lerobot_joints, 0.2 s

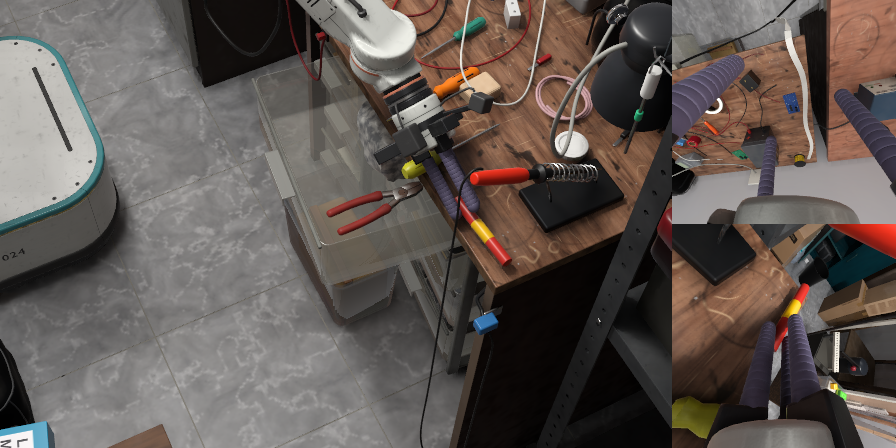R joints 111 23 -43 62 131 20 1, 609 -895 808, 12 -83 -55, 7 -54 84, 19. L joints 146 -9 26 73 17 -87 54, 641 -13 996, 0 0 -100, 0 100 0, 116. Torso joints 582. Camera 87 -1563 2041, 24 49 -84, 90 -44 0
{"right_j1.pos": 110.5, "right_j2.pos": 22.6, "right_j3.pos": -42.8, "right_j4.pos": 62.5, "right_j5.pos": 130.8, "right_j6.pos": 20.0, "right_j7.pos": 0.7, "right_grip.pos": 17, "left_j1.pos": 145.9, "left_j2.pos": -9.0, "left_j3.pos": 26.0, "left_j4.pos": 72.5, "left_j5.pos": 17.5, "left_j6.pos": -86.8, "left_j7.pos": 54.0, "left_grip.pos": 100, "t1.pos": 582.4}

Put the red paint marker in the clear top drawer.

{"right_j1.pos": 114.1, "right_j2.pos": 19.7, "right_j3.pos": -44.7, "right_j4.pos": 70.2, "right_j5.pos": 130.0, "right_j6.pos": 13.6, "right_j7.pos": 3.4, "right_grip.pos": 14, "left_j1.pos": 146.0, "left_j2.pos": -8.9, "left_j3.pos": 26.0, "left_j4.pos": 72.7, "left_j5.pos": 17.4, "left_j6.pos": -86.7, "left_j7.pos": 53.9, "left_grip.pos": 100, "t1.pos": 582.4}
